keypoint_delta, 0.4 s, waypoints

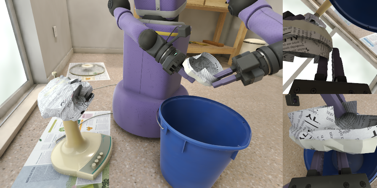R 166 147 434, 78 47 -41, -56 23 -80, 20. L 205 135 372, -81 57 15, 26 58 -77, 7. Camera 534, 3 45 89, 100 -7 0

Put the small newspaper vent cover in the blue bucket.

R500501500512496517487506482 L500499500498496507502503496
